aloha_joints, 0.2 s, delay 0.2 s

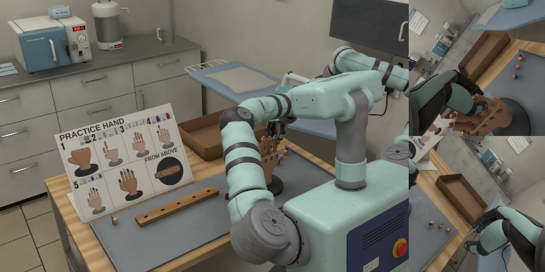R joints 95 98 -62 105 118 -85 52, 517 -365 274, 0 0 -100, 100 9 0, 28, tips 13 19 104, 18 60 105, 3 60 105. L joints 128 9 -89 69 111 -95 116, 498 -180 191, 0 4 -100, -100 1 0, 11, tips 13 -27 104, 17 -50 105, 3 -50 105. Torso joints 204. Base. Camera -397 649 881, 75 -45 -49, -53 -85 -3
[2.239, 0.155, -1.548, 1.205, 1.934, -1.654, 2.032, 0.13, 0.013, -0.027, 0.104, 0.017, -0.050, 0.105, 0.003, -0.050, 0.105, 1.653, 1.716, -1.082, 1.832, 2.065, -1.475, 0.916, 0.35, 0.013, 0.019, 0.104, 0.018, 0.060, 0.105, 0.003, 0.060, 0.105, 0.204, 0.000, 0.000, 0.000]

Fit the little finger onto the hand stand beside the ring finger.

[2.228, 0.151, -1.552, 1.206, 1.926, -1.647, 2.030, 0.00, 0.013, -0.039, 0.100, 0.017, -0.043, 0.102, 0.003, -0.045, 0.102, 1.654, 1.716, -1.082, 1.832, 2.066, -1.475, 0.916, 0.35, 0.013, 0.019, 0.104, 0.018, 0.060, 0.105, 0.003, 0.060, 0.105, 0.204, 0.000, 0.000, 0.000]
